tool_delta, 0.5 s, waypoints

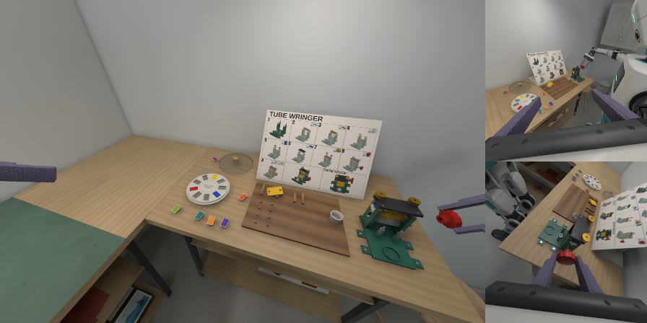R 558 376 259, -60 76 25, 5 -27 96, 46. L -278 146 134, 86 38 35, 46 -25 -85, 128. Base. Camera 487, 0 58 81, 100 0 0

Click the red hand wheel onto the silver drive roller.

R467495559482514520490 L500500500 B500500500
